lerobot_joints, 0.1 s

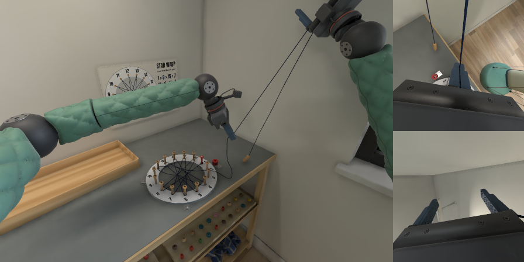R joints 53 48 -8 114 33 -27 -59, 791 -417 643, 77 27 57, 54 19 -82, 100. L joints 90 17 -82 93 104 -71 151, 747 -204 203, -11 -49 -86, -97 23 -1, 0. Torso joints 562. Base. Head -6 28. Camera 155 -13 549, 88 -9 -47, -10 -100 0
{"right_j1.pos": 53.1, "right_j2.pos": 47.5, "right_j3.pos": -8.1, "right_j4.pos": 113.8, "right_j5.pos": 33.3, "right_j6.pos": -26.5, "right_j7.pos": -59.4, "right_grip.pos": 91, "left_j1.pos": 90.0, "left_j2.pos": 17.5, "left_j3.pos": -81.5, "left_j4.pos": 92.8, "left_j5.pos": 104.0, "left_j6.pos": -71.3, "left_j7.pos": 150.7, "left_grip.pos": 0, "t1.pos": 562.1, "forward.pos": 0.0, "left.pos": 0.0, "turn_left.pos": 0.0, "pan.pos": -5.6, "tilt.pos": 27.5}

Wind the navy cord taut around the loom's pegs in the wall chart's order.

{"right_j1.pos": 53.8, "right_j2.pos": 47.5, "right_j3.pos": -8.6, "right_j4.pos": 113.5, "right_j5.pos": 33.4, "right_j6.pos": -26.6, "right_j7.pos": -59.5, "right_grip.pos": 91, "left_j1.pos": 87.0, "left_j2.pos": 19.1, "left_j3.pos": -83.1, "left_j4.pos": 96.2, "left_j5.pos": 101.2, "left_j6.pos": -69.0, "left_j7.pos": 151.0, "left_grip.pos": 0, "t1.pos": 561.4, "forward.pos": 0.0, "left.pos": 0.0, "turn_left.pos": 0.0, "pan.pos": -5.7, "tilt.pos": 27.5}
